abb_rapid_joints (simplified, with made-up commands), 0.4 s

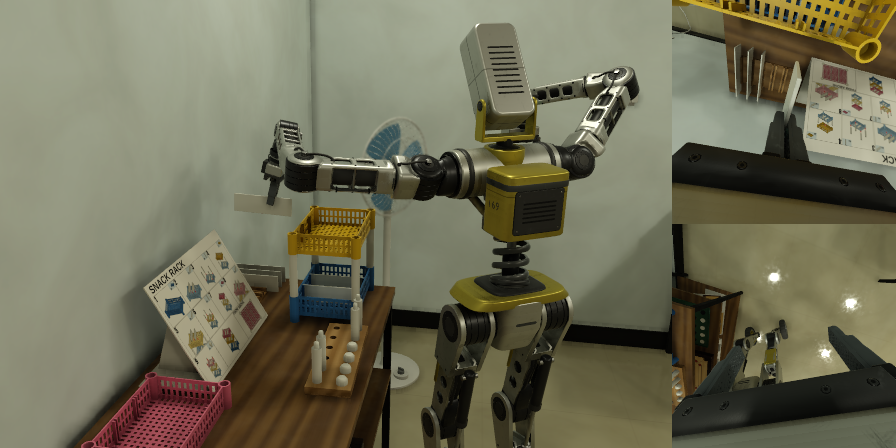R joints -21 133 28 113 -53 76 -143, 377 -278 389, 0 0 -100, 0 -100 0, 110. L joints 123 82 -113 94 -99 94 -111, 415 523 338, 13 22 -97, -86 51 0, 3. Torso joints 473. Base. Camera -1363 930 867, 90 -31 -32, -32 -95 -1
T_ROB_R: MoveAbsJ [-21.4,132.6,28.5,113.0,-53.1,76.1,-143.0], v10, fine, tool0;
T_ROB_R: g_MoveTo 110.0;
T_ROB_L: MoveAbsJ [122.9,81.9,-113.3,93.9,-98.9,93.7,-110.9], v10, fine, tool0;
T_ROB_L: g_MoveTo 2.7;
Set_torso [473.2];
Set_base [0.0,0.0,0.0];

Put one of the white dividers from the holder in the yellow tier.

T_ROB_L: MoveAbsJ [125.3,87.3,-108.3,115.7,-96.7,103.4,-94.9], v300, fine, tool0;
T_ROB_L: g_MoveTo 0.0;
